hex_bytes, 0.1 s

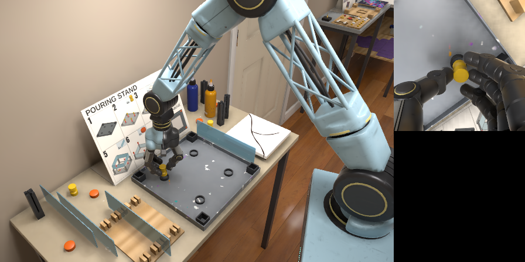R -121 828 848, -3 100 -1, -100 -4 -8, 21, tips 0 -21 176, 30 14 177, 0 23 179, -30 13 177. Base. Camera 897, 0 62 78, 100 0 0

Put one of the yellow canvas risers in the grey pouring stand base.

800800800800800800F74800800800800800800800800800800800800800800800
